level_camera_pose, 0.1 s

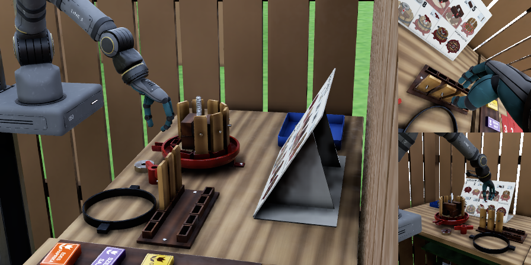R -117 460 1314, -5 100 1, 85 5 -53, 28, tips 13 19 105, 20 60 105, 6 60 106. Base. Camera 670, -1 35 94, 100 4 0
R471615578495600501585505447028t500500500i500500500m500500500 B500500500

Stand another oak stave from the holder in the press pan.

R473624567497600500593503463028i500501500m500501500
